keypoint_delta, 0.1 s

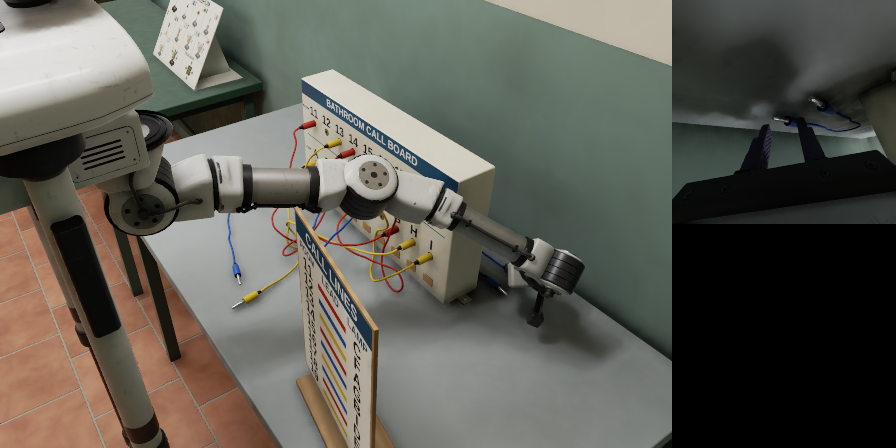R 371 859 943, 1 69 72, -100 0 2, 35. Base. Camera 885, -1 60 80, 100 2 0

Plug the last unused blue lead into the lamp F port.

R500506500500500500500500500 B500500500
